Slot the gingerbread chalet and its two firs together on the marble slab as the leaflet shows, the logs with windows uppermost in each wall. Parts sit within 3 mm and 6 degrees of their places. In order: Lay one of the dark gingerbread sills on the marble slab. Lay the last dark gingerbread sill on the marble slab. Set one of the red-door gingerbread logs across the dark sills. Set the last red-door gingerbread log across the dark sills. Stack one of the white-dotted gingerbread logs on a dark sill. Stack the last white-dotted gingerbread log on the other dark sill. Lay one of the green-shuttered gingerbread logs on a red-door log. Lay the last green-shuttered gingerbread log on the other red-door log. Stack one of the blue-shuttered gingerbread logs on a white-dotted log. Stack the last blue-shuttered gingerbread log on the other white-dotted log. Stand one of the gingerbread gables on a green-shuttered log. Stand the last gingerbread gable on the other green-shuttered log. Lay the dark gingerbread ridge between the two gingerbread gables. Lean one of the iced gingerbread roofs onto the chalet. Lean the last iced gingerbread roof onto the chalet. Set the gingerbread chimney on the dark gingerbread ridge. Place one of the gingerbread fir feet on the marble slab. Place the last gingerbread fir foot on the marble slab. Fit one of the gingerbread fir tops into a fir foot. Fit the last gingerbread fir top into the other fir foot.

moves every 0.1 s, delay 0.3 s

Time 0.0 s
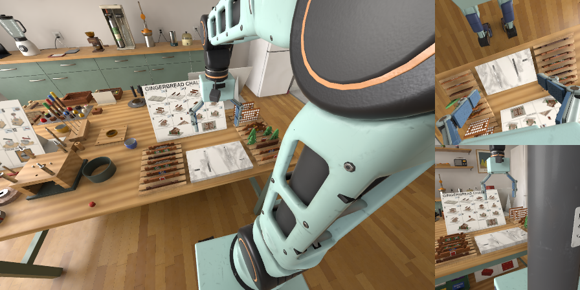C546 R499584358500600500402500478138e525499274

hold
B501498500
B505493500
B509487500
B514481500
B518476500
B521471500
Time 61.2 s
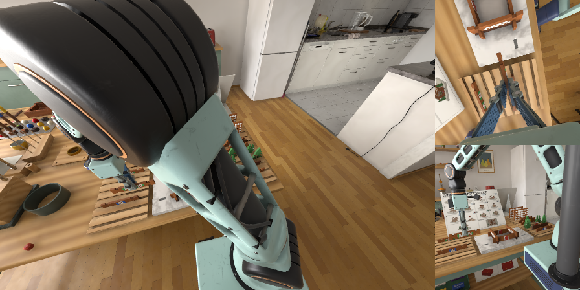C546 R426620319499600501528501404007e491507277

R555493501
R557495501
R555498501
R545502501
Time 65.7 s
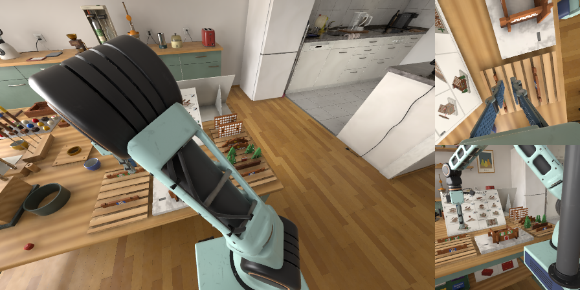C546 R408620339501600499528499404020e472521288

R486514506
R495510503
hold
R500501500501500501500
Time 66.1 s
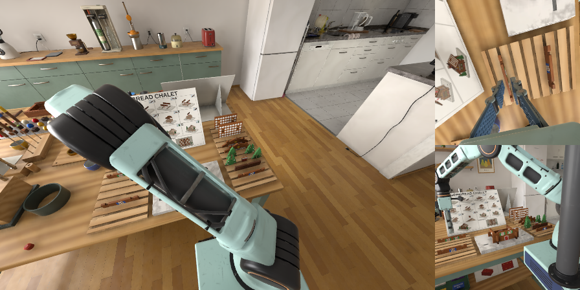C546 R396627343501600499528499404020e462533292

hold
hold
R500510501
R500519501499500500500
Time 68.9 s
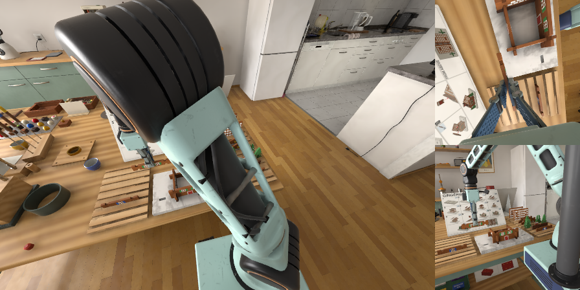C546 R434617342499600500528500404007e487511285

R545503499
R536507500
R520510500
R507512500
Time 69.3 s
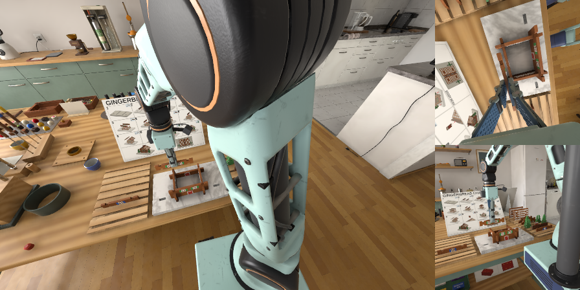C546 R460616341499600500528500404007e506503280

R501508500
R500502500
hold
R500500500
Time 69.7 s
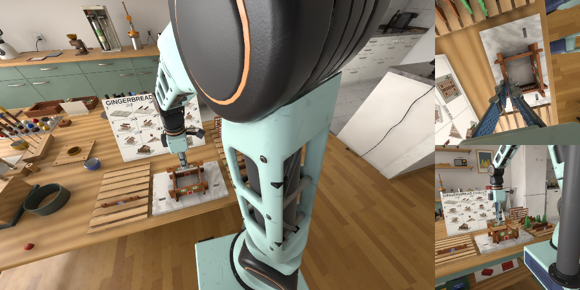C546 R466621341500600500528500404007e507502280

R500501500
R500503501
R499505501
R499507501
R500508500
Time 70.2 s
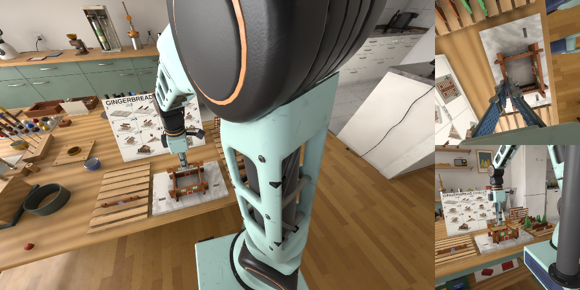C546 R466621341500600500528500404007e507502280

R500508500
R500506500
R500505500
R500505500
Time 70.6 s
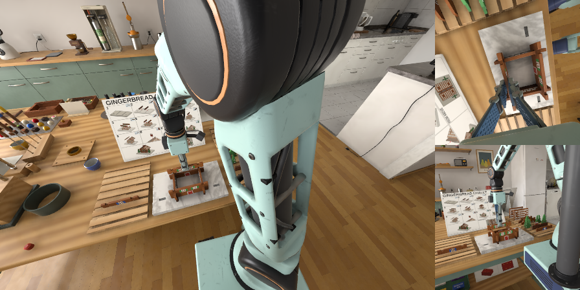C546 R466624342500600500528500404007e505503282

hold
hold
R500502500500500500510
hold
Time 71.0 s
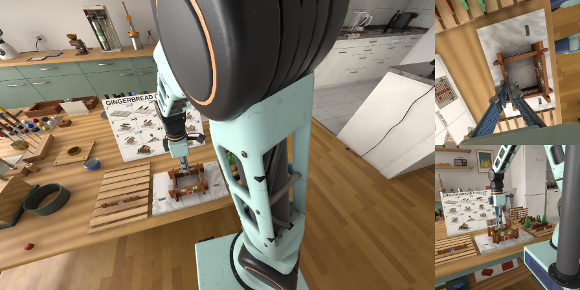C546 R466626342500600500528500404007e504504282

hold
hold
R500498500
R500490500
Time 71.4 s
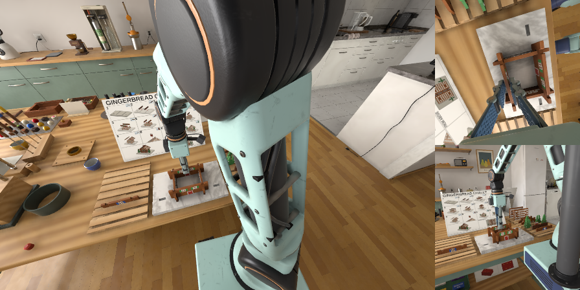C546 R466627342500600500528500404017e504504282

R499481499500500500503
R493477496
R484477492
R472481486
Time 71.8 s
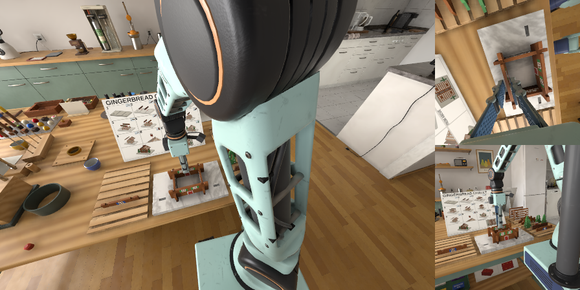C546 R466622342499600500528500404017e506503281

R462488481
R456495478
R455500477e478506496
R454503477
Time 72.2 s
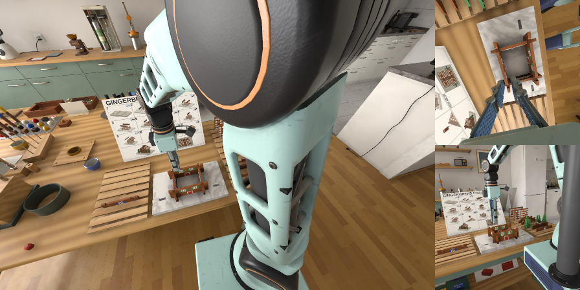C546 R454614336500600500528500404020e506502278

R454506477
R455508478
R454510477
R454513477
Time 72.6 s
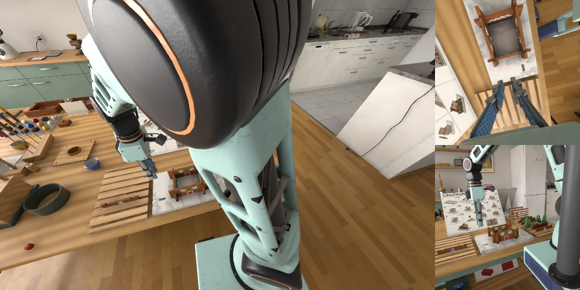C546 R434615325500600500528500404020e496505277

R457515479
R462517481
R469518485e476514494
R480517490e483511495
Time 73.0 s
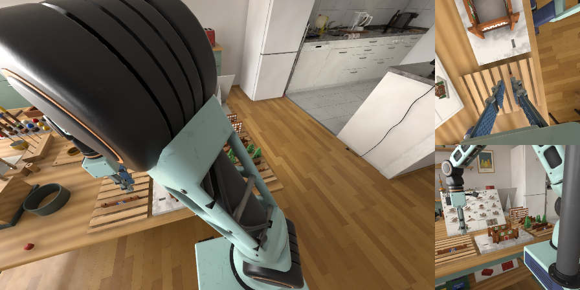C546 R416620316500600500528500404020e486510277

R491513496501500501500
R497507500
hold
hold
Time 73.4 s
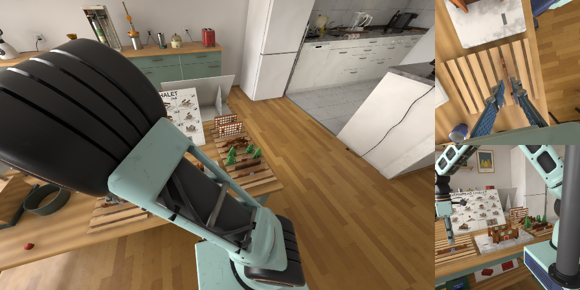C546 R405628311500600500528500404020e474517275

hold
R500510500
R500519499499500500500
R500520499
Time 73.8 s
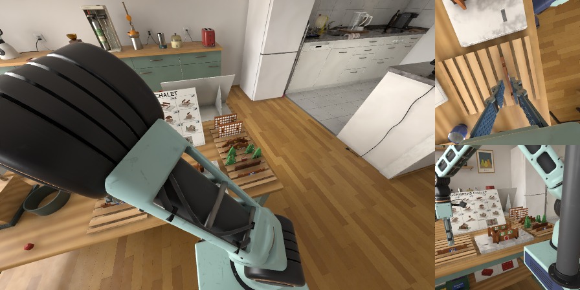C546 R405628311499600501528501404020e474517275

R500516500
R500509500
hold
hold
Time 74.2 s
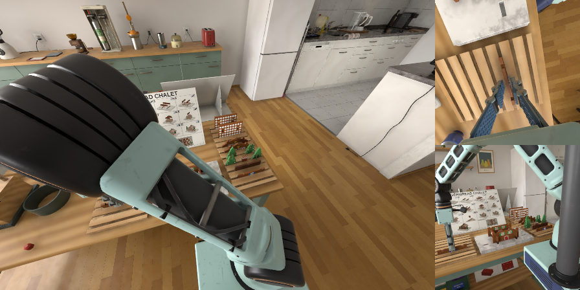C546 R405636310500600500528500404020e471520276

R500500500500500500480
hold
hold
hold
R500498500
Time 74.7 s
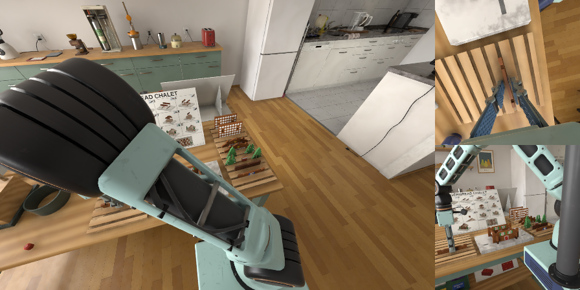C546 R405637310500600500528500404018e471520276

R500490500
R501480501
R506473502500503500500
R513471504500507500500
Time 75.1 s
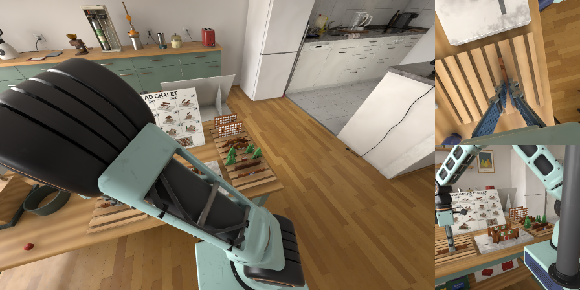C546 R405637310500600500528500404007e471520276

R522474506500512499500
R529478508500516499500
R532484509500517499500
R533487510500518500500
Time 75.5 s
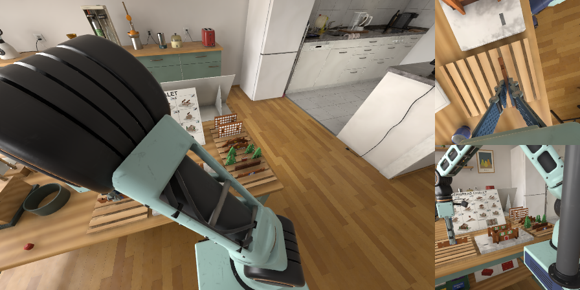C546 R407626311499600500523500403007e477515275

R532490510500518500500
R531491510500518499500
R530492509499518499500
R530493509499518499500e517493496
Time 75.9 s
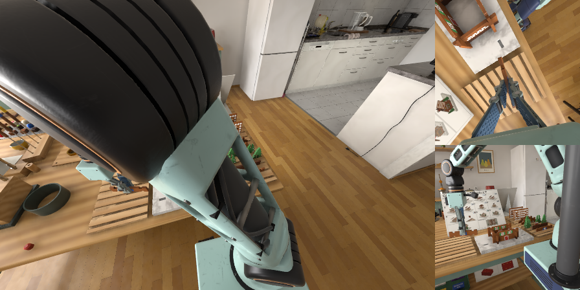C546 R422618316499600500494500400007e491507274

R531494509500518499500
R530495508500518499500
R529496509500518499500
R530496510500519499500
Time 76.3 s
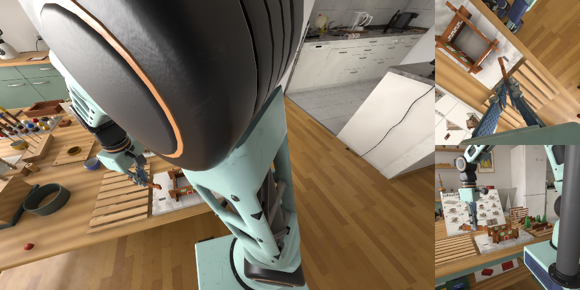C546 R434615320499600500470499405007e498504273

R530497509500518500500
R530497509500518500500
R530498509500518499500
R530498510500518499500
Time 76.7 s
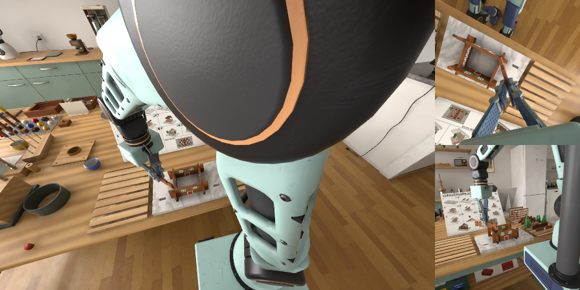C546 R449612324499600500441500419007e509501273

R531499510500518499500
R531500510500518500500
R531501509500518500500
R532503509500518499500
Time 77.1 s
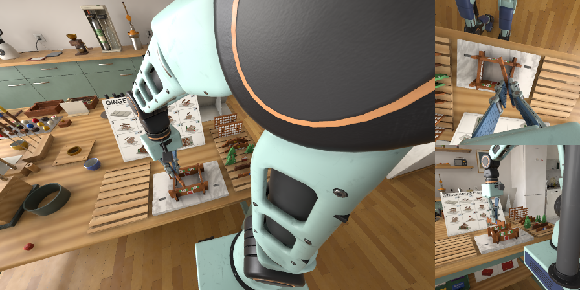C546 R463611329499600500421499438007e518500272

R530506509500516499500
R526509508500514499500
R516511505500509499500
R506511502
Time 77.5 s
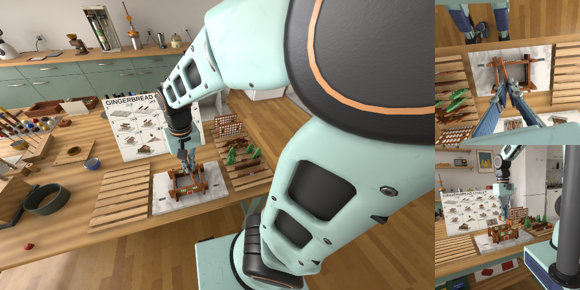C546 R477612333499600500407499462007e525499272

R501508501
R500503500501500500500
hold
hold
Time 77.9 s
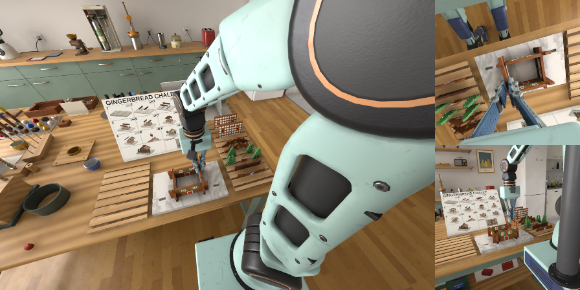C546 R482616335500600500404500472007e524499273

R499502501
R499504501
R499506500
R500507500
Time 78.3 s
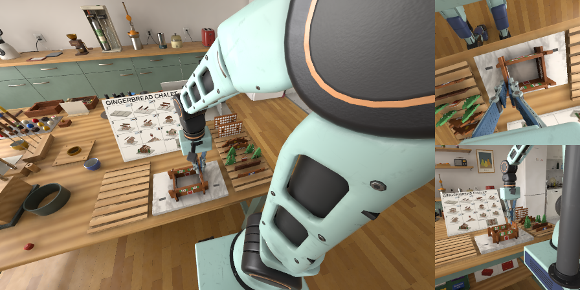C546 R482617335500600501404500472007e523499273

R500507500
R500506500
R500506500
R500505500
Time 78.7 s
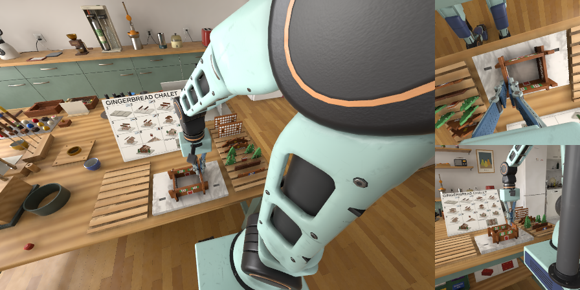C546 R482620335500600501404500472007e521500274

R500503500
hold
hold
R500500500500500500510
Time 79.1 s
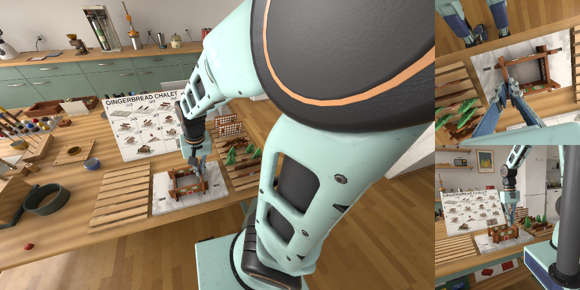C546 R482623335500600501404500472007e519500274

hold
hold
hold
R500499500
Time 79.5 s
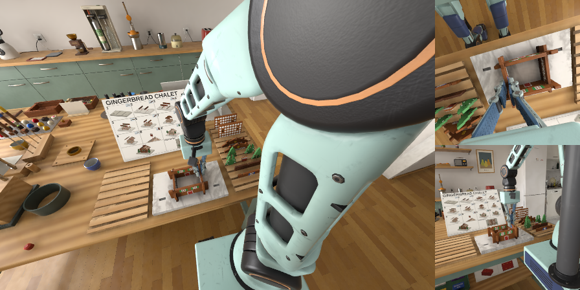C546 R482623335500600501404500472012e519500274

R500490500
R501481500500501500503
R508477501500506500500
R515478503500511500500
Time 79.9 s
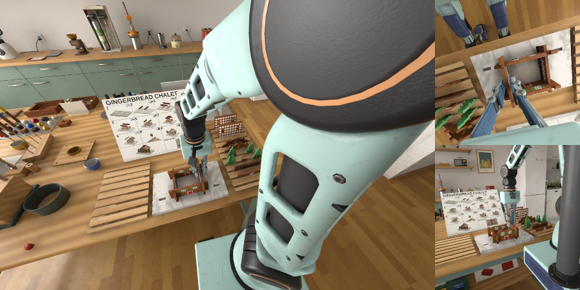C546 R482621335500600501404500472017e521500274

R521484504500515500500
R524492504500517499500
R524496504500518499500e516501498
R523499504500518500500
